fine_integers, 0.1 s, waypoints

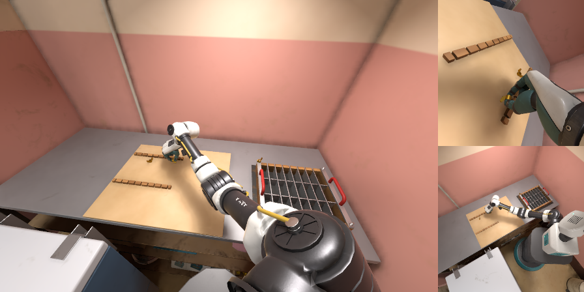R 645 -326 47, 16 -12 -98, 63 77 0, 0, tips 15 37 125, 16 57 126, 7 44 66, -10 42 59, -22 41 54. Base. Head -45 38. Camera 68 -66 630, 53 -56 -64, -71 -70 2
64506,-32553,4696,9905,27793,-972,0,1495,3693,12485,1589,5684,12614,657,4402,6612,-1008,4163,5896,-2173,4074,5362,0,0,0,-7940,6652

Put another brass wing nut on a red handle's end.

64055,-31887,7001,10127,27785,-1022,22,1588,4298,12331,1679,5202,12440,656,4441,6764,-1031,4206,5909,-2133,4065,5380,-45,9,-1,-7875,6684
